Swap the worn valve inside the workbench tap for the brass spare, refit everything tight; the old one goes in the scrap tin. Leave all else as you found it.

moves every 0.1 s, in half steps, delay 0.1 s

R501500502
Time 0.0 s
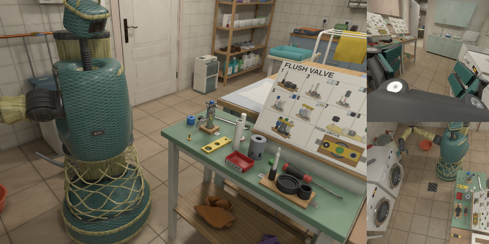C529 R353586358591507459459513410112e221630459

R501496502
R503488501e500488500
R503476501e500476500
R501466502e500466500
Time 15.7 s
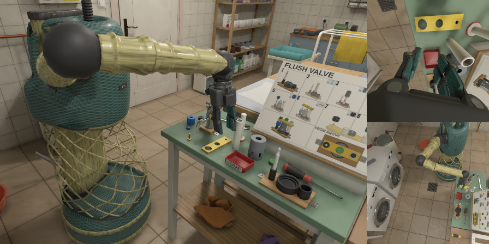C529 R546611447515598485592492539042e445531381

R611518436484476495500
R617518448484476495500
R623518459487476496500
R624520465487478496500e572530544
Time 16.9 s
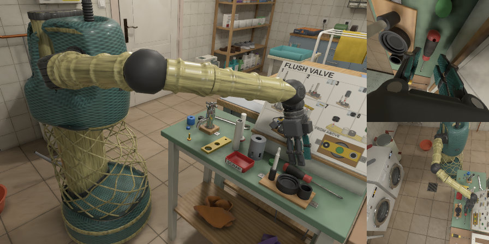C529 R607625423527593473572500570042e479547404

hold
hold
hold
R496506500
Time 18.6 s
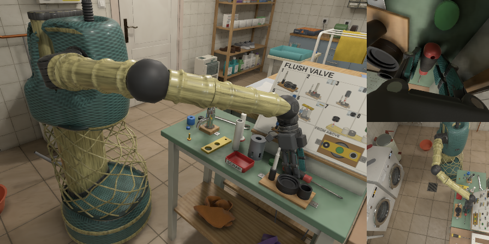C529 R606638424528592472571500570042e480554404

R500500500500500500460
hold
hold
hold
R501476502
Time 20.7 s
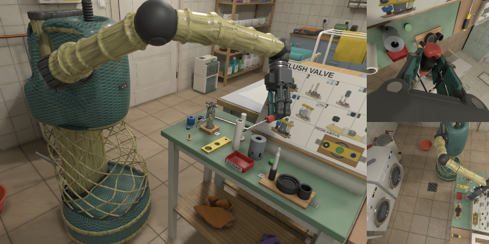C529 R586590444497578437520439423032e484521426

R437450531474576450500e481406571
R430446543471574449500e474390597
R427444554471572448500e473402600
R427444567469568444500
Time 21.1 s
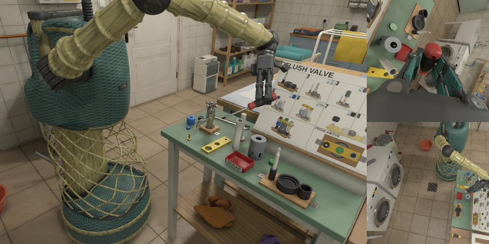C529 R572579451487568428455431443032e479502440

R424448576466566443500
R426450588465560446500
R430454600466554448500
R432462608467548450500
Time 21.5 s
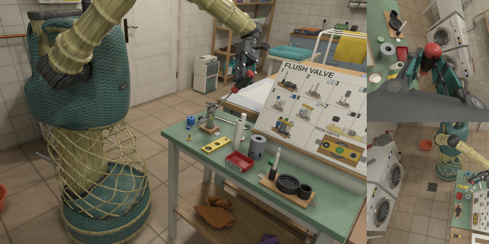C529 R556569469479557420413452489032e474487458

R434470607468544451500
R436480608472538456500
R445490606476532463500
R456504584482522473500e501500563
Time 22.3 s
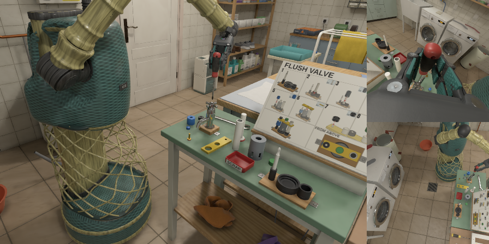C529 R537565501470544415406500533032e470479489

hold
R500508500
R498516501
R498518501
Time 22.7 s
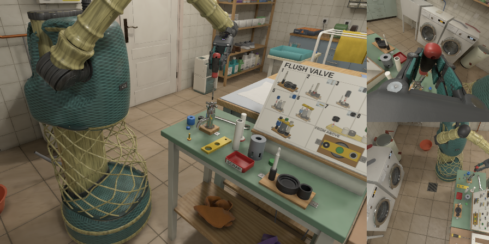C529 R537566502470544415406500533032e470480489

R498514501
R500510500
R500506500
hold
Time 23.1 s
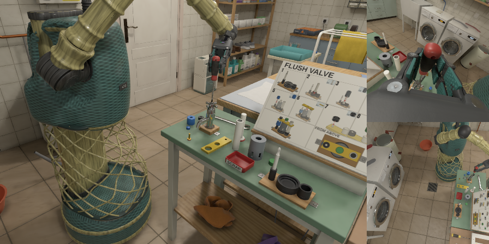C529 R537569502470544415406500533032e472481490

R500504500
R500504500
hold
R500504500502498499500
R498506501503484501500
R496508502503468501500
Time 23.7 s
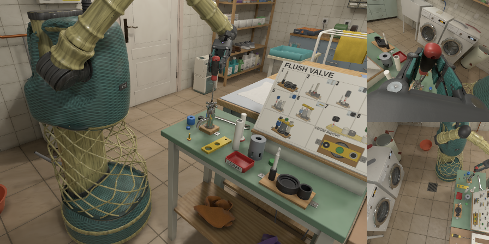C529 R537569502472543414405500531032e472481490

R496510500502462499500
R496510500503462501500
R496510497504462503500e475478470
R496510497504460503500
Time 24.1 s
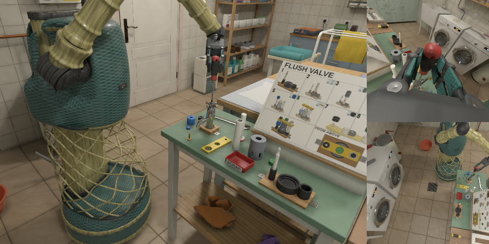C529 R536569502497543410400500504032e466476489

R496510497503460501500
R496510497504462503500
R496510497504462503500
R496510497504462503500
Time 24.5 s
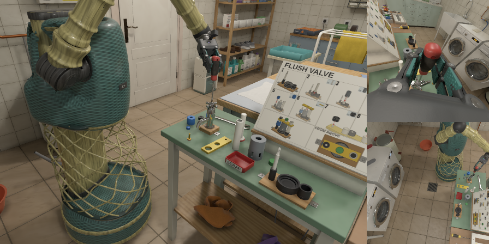C529 R535569502523542412403500475032e460471483

R496510497504460503500
R498510496504460503500
R497510495504462503500
R497510495502462504500
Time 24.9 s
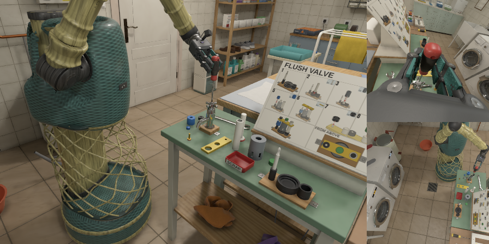C529 R534569502548542423415501448032e452466476

R498508496502462504500
R498508496502460504500
R499508494502460504500
R499508494502460504500
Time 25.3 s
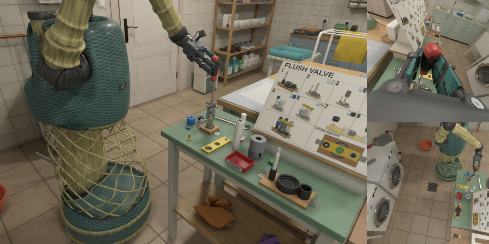C529 R533569501567542439433500426032e446464465

R499508494502462504500
R500508496500462504500
R500510496500460504500
R499510494501460502500
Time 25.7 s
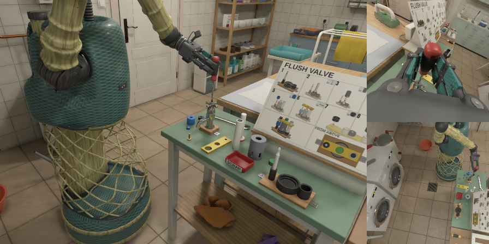C529 R533569500582543461457500410032e439464449

R499510494501460502500
R502510495500464504500
R501510497500478504500
hold
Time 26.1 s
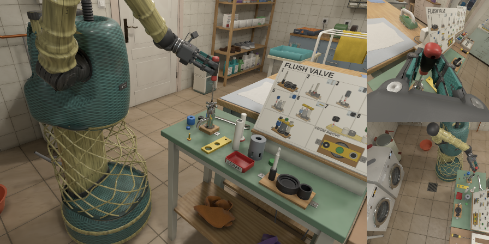C529 R533569499589543484482501402032e433468431

hold
R502496499
R504484495497500504500
R515478485489498506500
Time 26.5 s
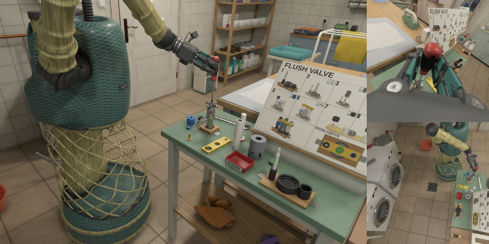C529 R533569499589543485484500401032e431469428

R529484478474498507500
R552504466453498513500
R572524456436496520500
R580540454426494527500
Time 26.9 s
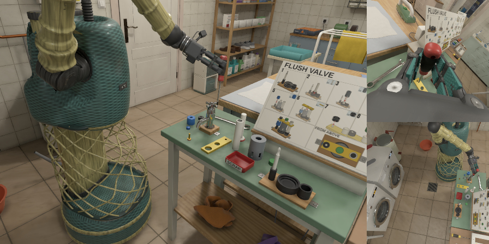C529 R541567493586545475487473405032e430465436

R577550453420492533500e575498619
R571558454421492539500e586518595
R570564452425490542500
R569572446426486548500
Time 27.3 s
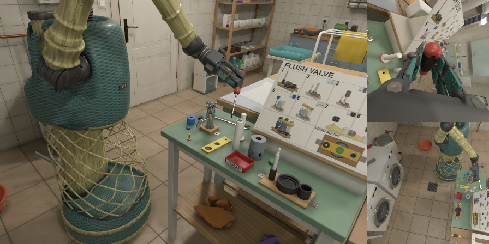C529 R558579483576546454506424435032e445464460

R569578442428482556500
R563578435435478561500
R559572431444476565500
R550560431455474564500
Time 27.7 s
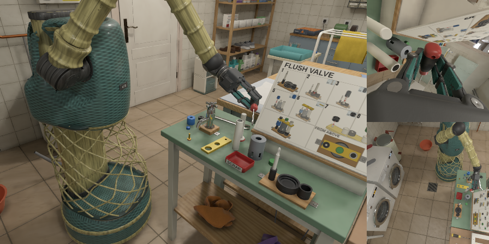C529 R571593471566547441542412477032e462473479

R541546440468472560500
R536540443477472555500
R532530445484470551500
R530522449489470548500
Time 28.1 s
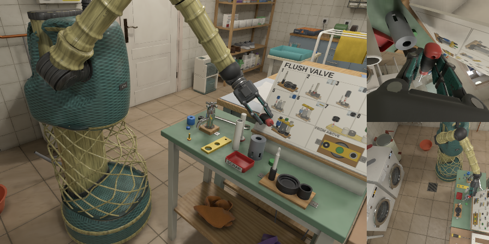C529 R582606456553559440580442514032e472481478

R529516451493470547500
R531514452498468544500
R533512451501466540500
R534510448504464538500
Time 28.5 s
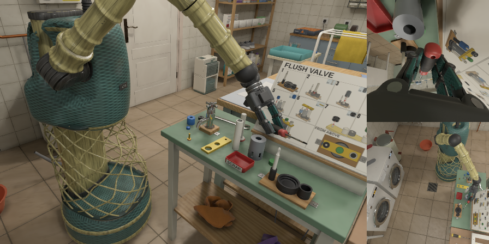C529 R589609446544574449589472535032e474487461

R538514444506462537500
R545522438508462537500e511590370
R547538435509462534500e516614375
R548562437509466527500
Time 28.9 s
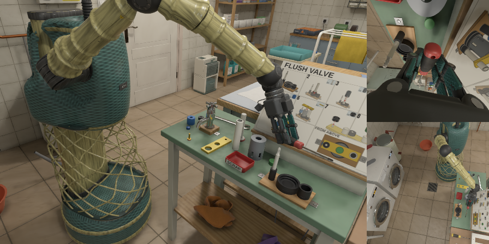C529 R598613433532587464581494558032e476501435

R542580447507476519500
R529588469502488508500
R517582489
R506558499498498496500
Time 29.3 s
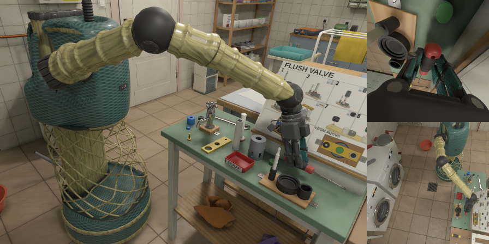C529 R606630423526593473572500569032e483525421

R501536506
R499522507
R501516506
hold
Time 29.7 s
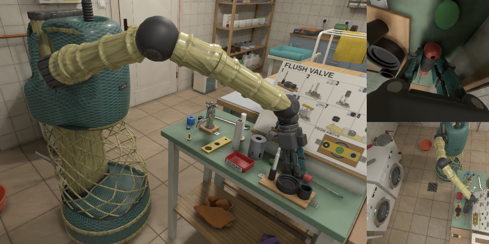C529 R606638423527592473572500570032e485530421

hold
R500500500500500500510
hold
hold
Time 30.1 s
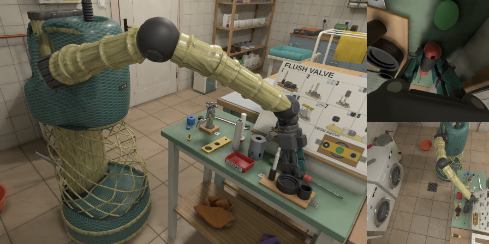C529 R607639424527592473572500570036e486531421

R498500501
R498498501
R500476500e496482505
R500448500500502500500
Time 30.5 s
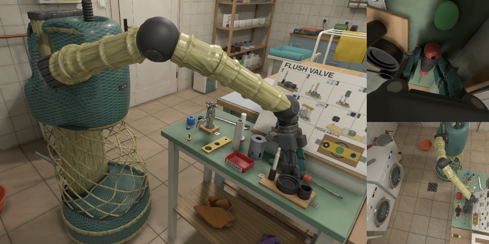C529 R606638424527592473572500570042e485531421

R493418508508526494500
R486402516520556487500
R474406532527576483500e473430517
R462422544529586483500
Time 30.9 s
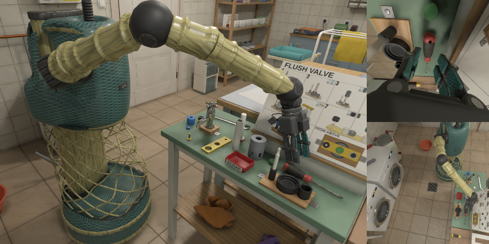C529 R604620426526593474587489547042e481521422

R456440554527592483500
R453454556527594483500
R452468554527594483500e477436539
R452474554527594486500e477440543
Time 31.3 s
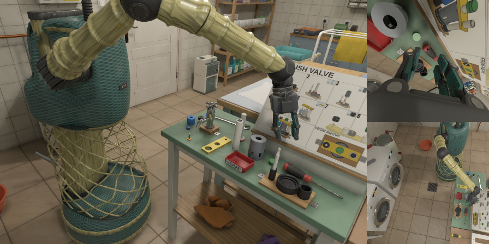C529 R595609437522595478594473478042e475506428

R452480554525594487500e481446546
R452486554525594487500e481448550
R453488554526594489500e484450556
R455488553524594490500e483452558
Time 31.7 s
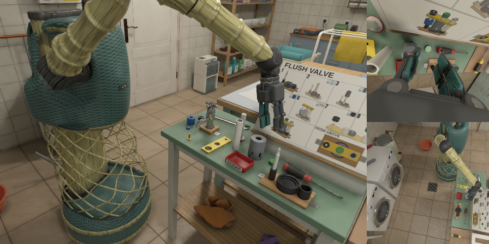C529 R584605449518597482553475419042e471493438

R455488553520594492500e486454564
R455490553520594492500e483456567
R457490552519596493500e483458572
R454490551518596495500e482462575
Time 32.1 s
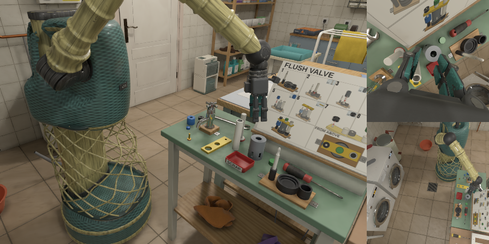C529 R574603460514598486484489402042e467482452

R455488553518596495500e480462578
R455488553516596496500e479466581
R455488553514594497500e478472557
R453490554514592497500e475478522
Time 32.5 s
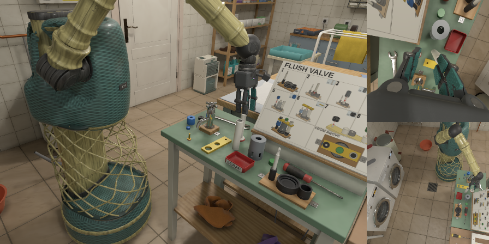C529 R564600471509599490423501437042e462474469

R453490552513592500500e476480501
R452490554512592501500e475482495
R450492560512590501500e475484495
R446494562510590502500e475484495
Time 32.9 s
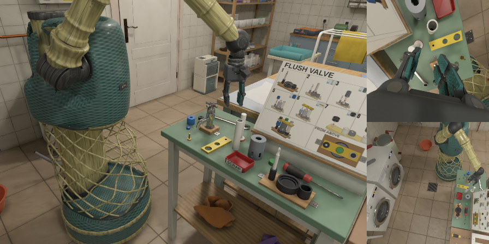C529 R554598483505600494400505501042e457469472

R443498564509588504500e478486496
R442508566509582504500e484490499
R450520560506570503500e491496500
R467530540505550504500e506504499
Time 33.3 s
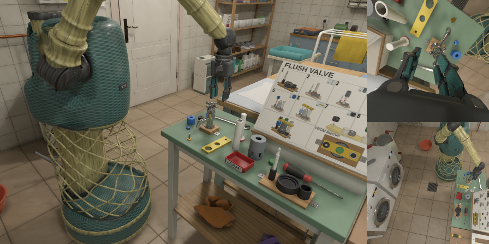C529 R542599497502600499420502560042e451466473

R483528520504530503500e512508498
R495516507
R498504501501504502500
hold
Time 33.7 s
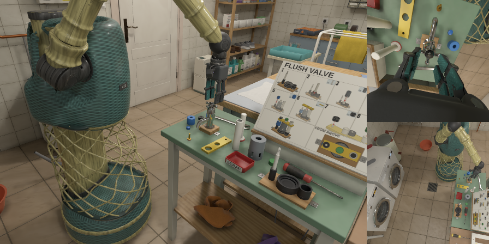C529 R538604501500600500433500575042e452466474

R500500500
R500502500500498500475
R500506500e505504488
R500508500e508506480
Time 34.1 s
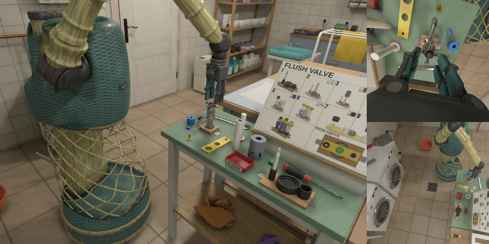C529 R538604501499600500433500575036e453467473

R500510500e507508478
R500510500e507508483
R498508501e505506493
R500506500e504502498
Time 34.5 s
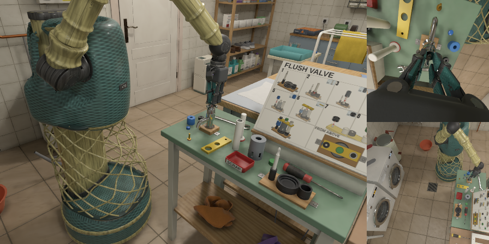C529 R538606501499600500433500575017e454468469

Re503502501
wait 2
R500506500500500500491
R500506500500500500491
R500506500500500500492
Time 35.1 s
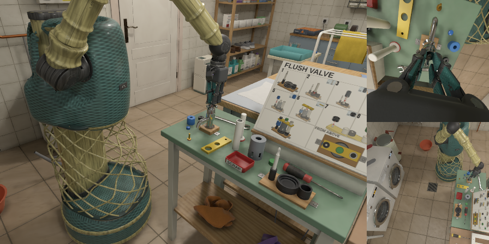C529 R538606501499600500433500575015e455468469

R500504500500500500497
hold
hold
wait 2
R498502501499480498500
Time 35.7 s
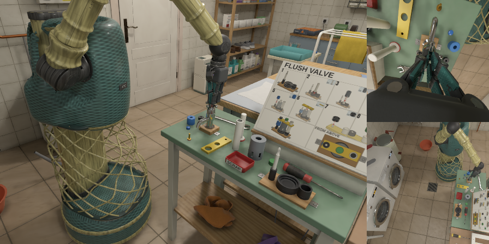C529 R538606501499600500433500575008e455468469

R496500502499456498500
R493500504500426500500
R491500505501402502500
R490500503503392501500
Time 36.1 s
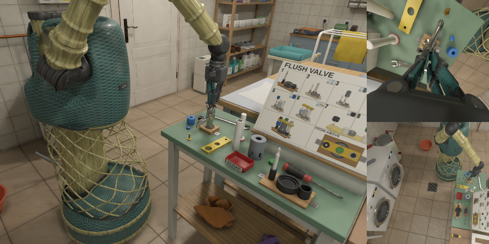C529 R537606502500600499414500550008e455470463

R489500501503390501500
R490500498500390500500
R489500497500390500500
R492500493501392502500e509550418
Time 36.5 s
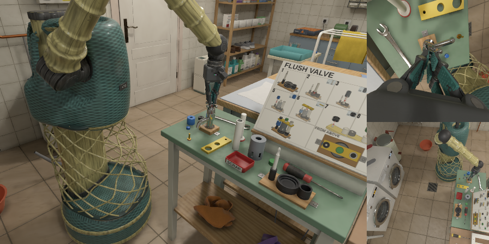C529 R535606502500600499404500471008e457478443

R494500492501392502500e509552421
R495500491503390501500e509556426
R497500490503390501500
R499502489501390502500
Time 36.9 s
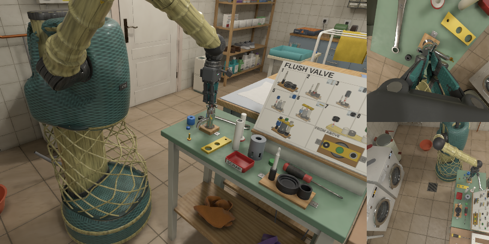C529 R533606500500600499447500415008e459489426

R499502489500390500500
R502502490500390500500
R504502491500390500500
R507502492501392502500
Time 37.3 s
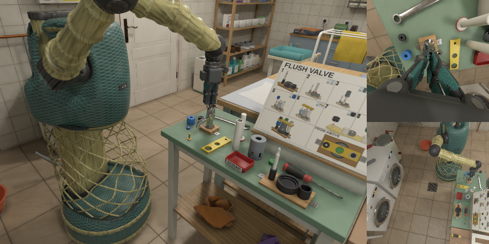C529 R533606498501600500537500407008e461502413

R508502494501394502500
R509502495500396500500
R510502497500396500500
R511502499500396500500
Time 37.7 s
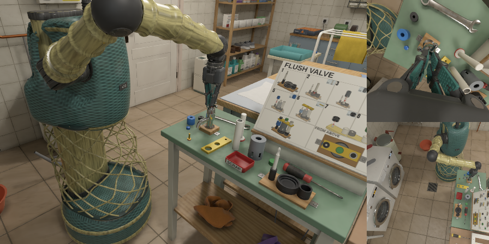C529 R535605496500600500592500462008e463513406

R512502501500396500500
R511502503500396500500
R509502504500396500500
R508502507500394500500
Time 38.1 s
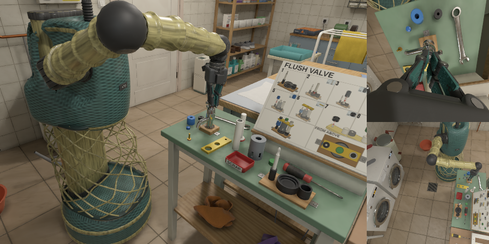C529 R537605496500600500592500539008e466522402

R507502510500394500500
R506502511500396500500
R504502512500396500500
R501502511500394500500
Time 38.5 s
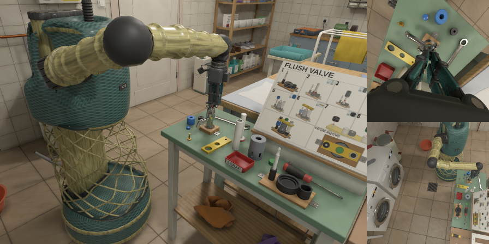C529 R539605498500600500538500593008e470530401

R499502512502394499500
R497502511502396499500
R495502512500396500500
R496502509500408500500
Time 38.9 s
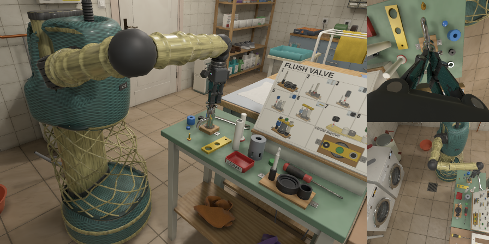C529 R539605499500600500470500595008e472536400

R497502506500446500500
hold
hold
R501502502500500500509
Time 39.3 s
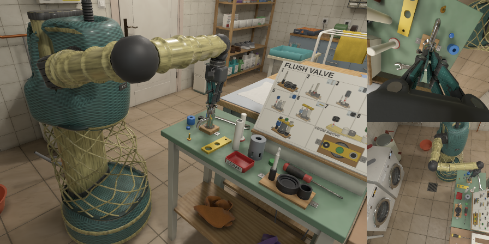C529 R538605501500600500426500567008e473539400

hold
hold
hold
R498500501500502500500
